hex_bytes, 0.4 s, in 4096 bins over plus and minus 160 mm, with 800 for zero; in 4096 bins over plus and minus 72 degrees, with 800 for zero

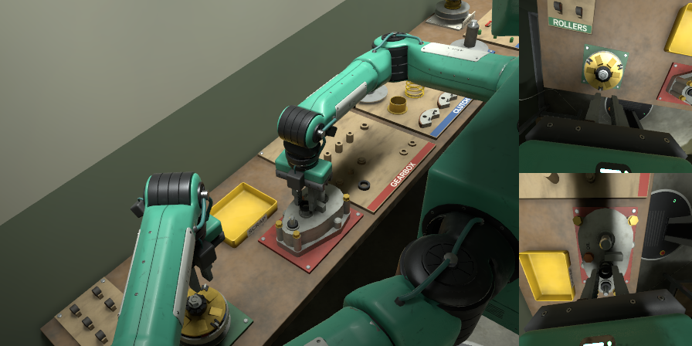R 22 785 759, 0 100 0, 85 0 -53, 25. L -177 705 512, 0 100 0, 66 0 75, 19. Base. Camera 880, -7 67 74, 99 10 0

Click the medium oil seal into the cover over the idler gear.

80580E90B800800800E2E800800800800800800D49800800800
